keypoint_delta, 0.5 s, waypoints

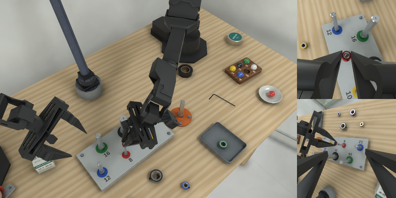R -187 590 325, 59 80 5, -54 44 -72, 66. L -67 704 388, -49 86 -17, -32 0 95, 15. Camera 807, 0 79 62, 100 0 0

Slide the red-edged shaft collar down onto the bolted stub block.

R500500500500500500500500500 L500516501501499499497500507
